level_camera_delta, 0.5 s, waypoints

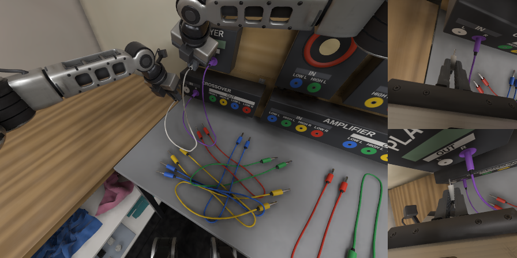R -3 225 467, -3 83 55, 82 34 -46, 10. L -66 355 472, 36 87 33, 86 -17 -49, 10. Base. Head 0 49. Camera 1243, 0 75 66, 100 0 0

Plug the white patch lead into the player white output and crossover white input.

R510499518500500500490 L511499518500500500490 B500500500
